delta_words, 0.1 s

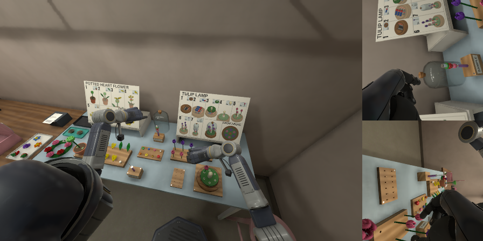R 64 622 335, -24 79 56, -92 0 -39, 20, tips 15 22 125, 15 71 126, 6 44 74, -10 41 66, -21 39 59. L -269 517 523, -27 77 58, -91 0 -43, 72, tips 15 12 123, 16 -105 124, 6 -44 75, -10 -40 66, -22 -39 60. Base. Camera 1572, 0 71 71, 100 0 0

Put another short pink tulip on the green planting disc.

R left 40 down 16 away 33 tipaway 1 cw 5t500500500i500500500m500500500r500500500l501500499 L right 0 close 1t500500500i500500500m500500500r500500500l501500500 B500500500
